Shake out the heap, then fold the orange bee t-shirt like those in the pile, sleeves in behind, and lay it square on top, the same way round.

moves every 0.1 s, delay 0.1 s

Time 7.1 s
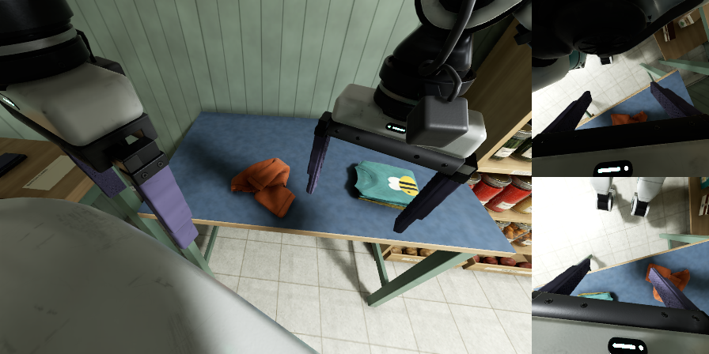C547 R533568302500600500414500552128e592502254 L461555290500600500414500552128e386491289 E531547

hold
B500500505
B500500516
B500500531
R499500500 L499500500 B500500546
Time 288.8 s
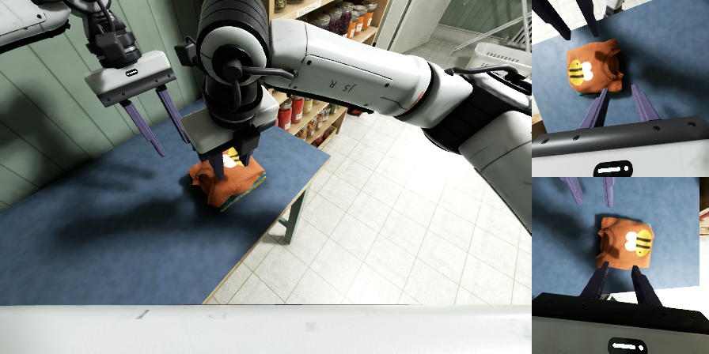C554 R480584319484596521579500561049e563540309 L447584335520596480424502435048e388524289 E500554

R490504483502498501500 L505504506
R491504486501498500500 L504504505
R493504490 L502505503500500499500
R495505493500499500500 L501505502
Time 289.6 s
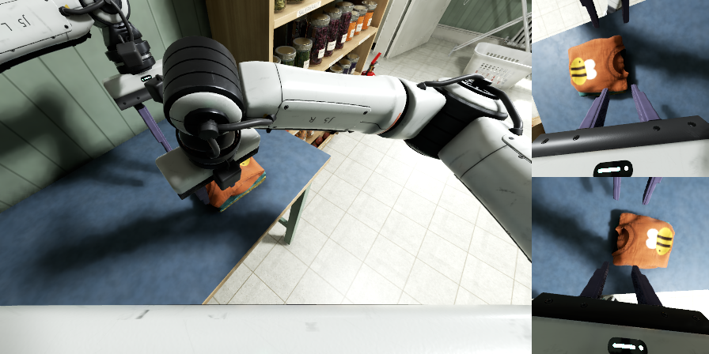C554 R473589310483596523576498564049e557542308 L450588338520596479424501435048e391526292 E500554

R494515502498500499500 L501515494501500502500
R494515502 L501515492501500502500e497501498
R494514503499500500500 L501514493501500502500
R495512503498500499500 L501512494501500501500
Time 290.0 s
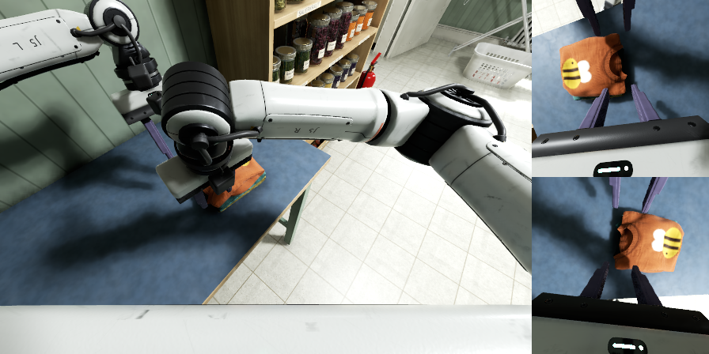C554 R471595311484596521576499564049e555545308 L450595335517596480424500436048e390528291 E500554

R496509502 L501510496501500501500
R497506501499500500500 L500506497
hold
L500501500
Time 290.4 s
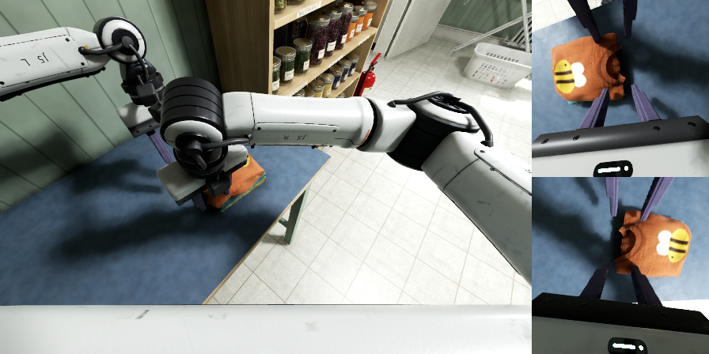C554 R469600312485597519576500564049e553547307 L451600333515597482423500436048e389529291 E500554

hold
hold
hold
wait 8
R500502500 L500501500
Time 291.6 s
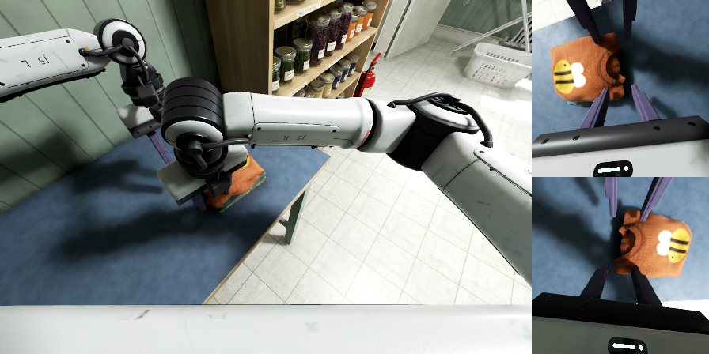C554 R469600312484597518576500564049e553547307 L451600333516597481424500436048e389529291 E500554

R500504500 L500504500
R500507500 L500507500
R500509501 L501508500501500501500
R500510501499500499500 L501509500
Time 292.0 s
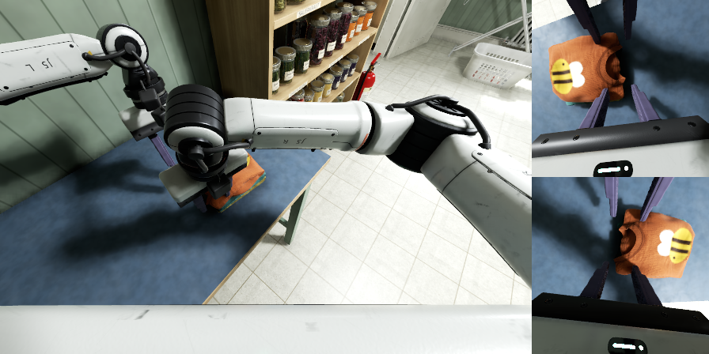C554 R469602312485597518576500564049e553548307 L451602333515597482424500436048e389530291 E500554

R500509500 L500509500
R500507499 L500508501
R500505500 L500505500
L500502500
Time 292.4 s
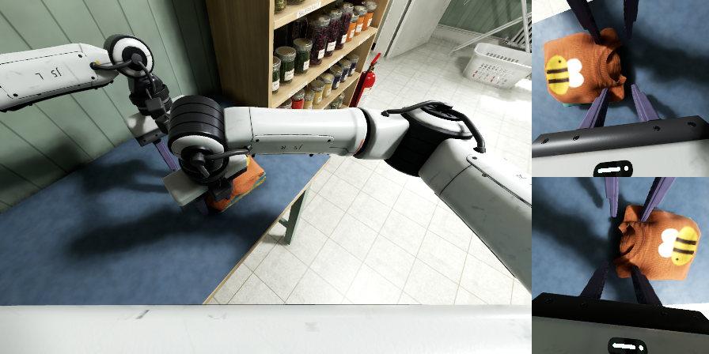C554 R469605312485597518576500564049e553550307 L451605333515597482424500436048e390531291 E500554

hold
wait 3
R500501500 L500501500
hold
R500502500 L500502500
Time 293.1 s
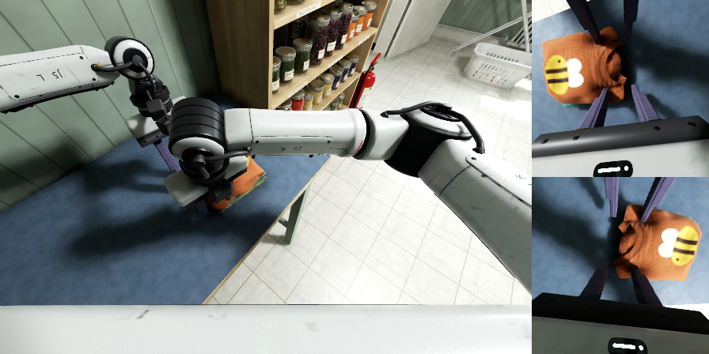C554 R469606312485597518576500564049e553550307 L451606333515597482424500436048e390532291 E500554

L500503499
L500503499
R500501501 L500503500
R500502501
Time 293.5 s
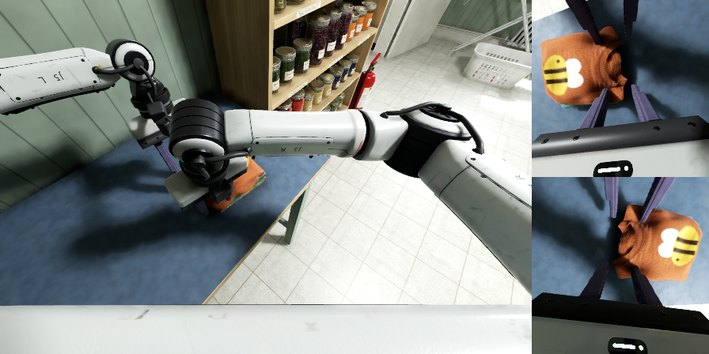C554 R469606312485597518576500564049e553550307 L451607333515597482424500436048e390532291 E500554

hold
L500502499
R500501500
R500502500 L500502500500500501500
hold
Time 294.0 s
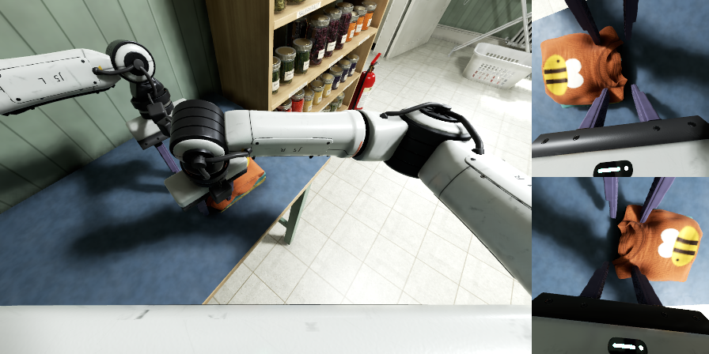C554 R469607312485597518576500564049e553550307 L451607333515597483424500435048e389532291 E500554

R500501501499500500493 L501503499500500500495
R501501501 L501503500
R501501501500500500488 L502502501499500500489
R502501502 L502502501
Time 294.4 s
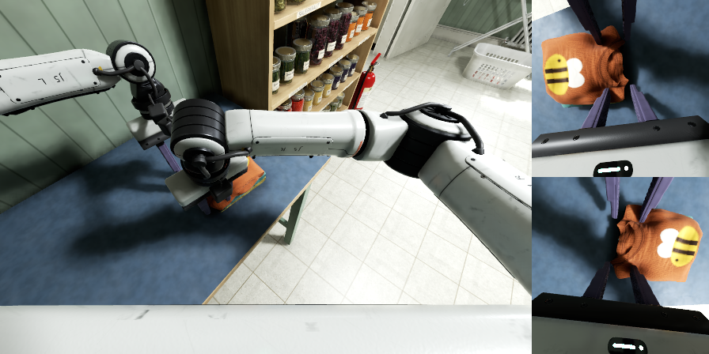C554 R469607312486597517577500564037e553550307 L452607334515597484424501435037e389532291 E500554

R501501502500500500495 L501502500500500501495
R501501502 L502503501
R501501501499500500491 L502503501499501500495
R502501502 L502503501
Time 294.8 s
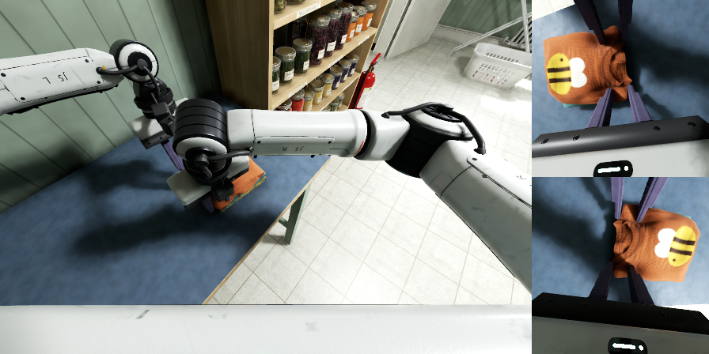C554 R470607313486597518577499564024e554550307 L452607334515598484424501435027e390532292 E500554

R502502502500500501497 L502503501499500500492
L502503501
R501502502500500500493 L501502500500500501495
R502502502 L502503501
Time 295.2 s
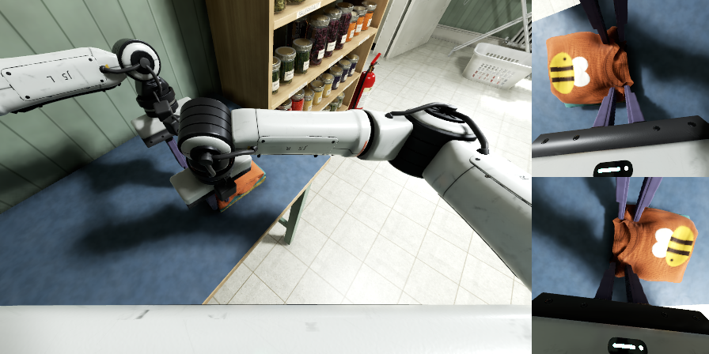C554 R471607314485597518576500564014e555551307 L453607335515597483424501435015e391532293 E500554

R502502502499500500496 L502503501499500500495
R502502503 L502503501
R502502502500500500496 L502503501500500500497
R502502502 L502503501
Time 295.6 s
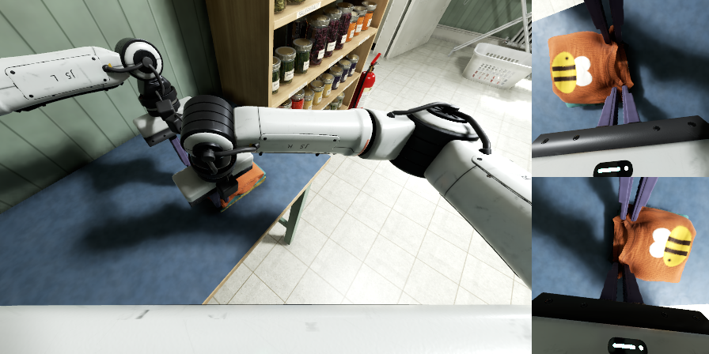C554 R472607314486597517576500564005e556551307 L454607335515597483424500435005e392532293 E500554

R502503502 L502503502
R502502503 L503503502
R503502503
hold
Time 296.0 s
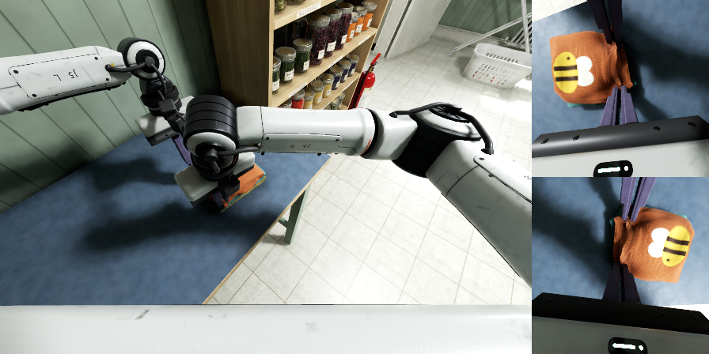C554 R472607315485597517576500565005e556551307 L454607336514598483424500435005e393532294 E500554

L501503501
hold
R501503501
hold
hold
hold
R501503502
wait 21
R501501502 L501501501
R502497502 L502498502
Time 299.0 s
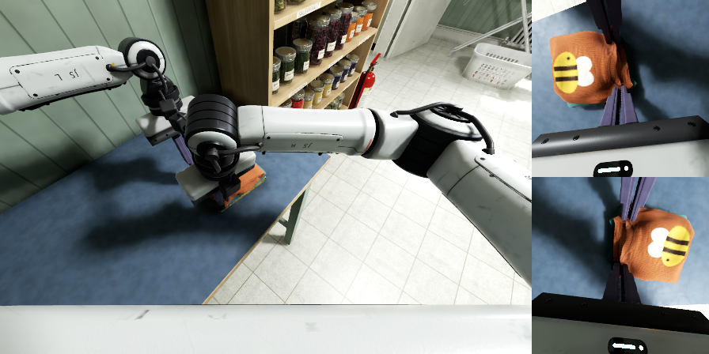C554 R472607315485597517576500565005e557551307 L455607336514598483424500435005e393532294 E500554

R503492503501500500500 L503492503500501499500
R503487503 L503487503500501498500
R504483504501500500500 L504483503499500498500
R504481504502500499500 L504481504499500498495
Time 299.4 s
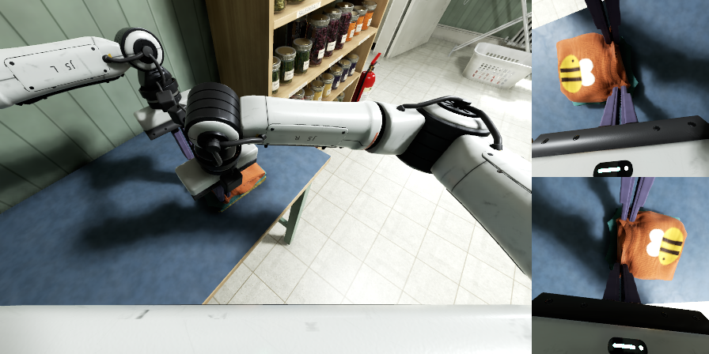C554 R473603316485597518576499565005e558549307 L456603337516597483423501436005e393531294 E500554

R505480504 L505480505
R505480504501500500500 L505480505500500499500
R505482505502500500500 L505481506500500498500
R505484505 L505484506
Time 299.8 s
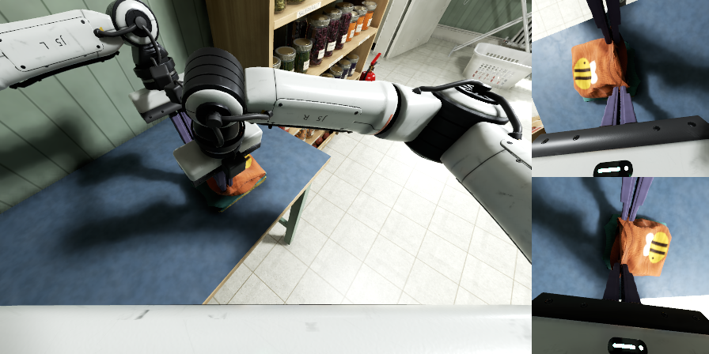C554 R476594318486597521576498565005e559544308 L458594339518597482423502436003e395528295 E500554

R506486506501501499500 L505486506500500499500
R507487507 L506487506501500499500
R508487507501500499500 L508487507
R510487508 L509487509500500499500
